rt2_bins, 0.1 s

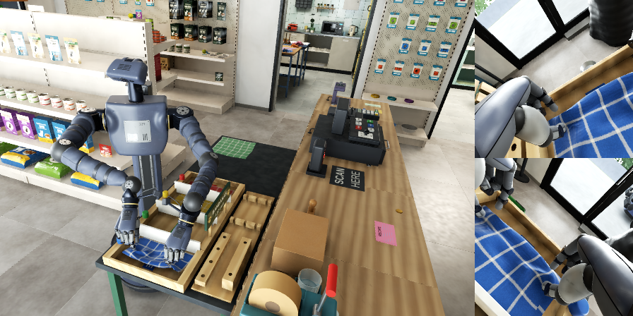R 662 25 62, 9 9 -99, 97 -23 7, 12, tips 15 28 124, 15 66 126, 6 44 74, -10 40 66, -22 39 60. L 754 163 61, 2 -11 -99, -87 49 -7, 12, tips 15 -28 124, 15 -65 125, 7 -44 74, -10 -40 66, -21 -39 60. Base. Camera 1562 215 929, -86 18 -49, 17 98 5

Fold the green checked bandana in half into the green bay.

0 128 128 134 128 128 128 225 128 128 128 128 128 128 128 128 128 128 128 128 128 128 128 128 128 134 128 128 128 225 128 128 128 128 128 128 128 128 128 128 128 128 128 128 128 128 128 128
